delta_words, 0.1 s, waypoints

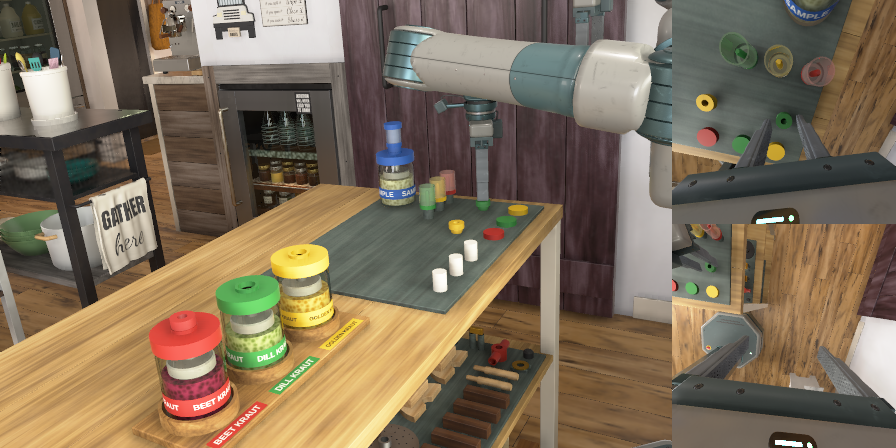R 564 255 1621, 0 100 0, 53 0 85, 128. L 281 482 1469, 0 100 0, 18 0 98, 46. Base. Camera 532, -3 34 94, 100 10 0

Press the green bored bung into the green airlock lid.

R right 0 tipaway 0 L left 1 down 16 near 1 tipaway 0 B500500500
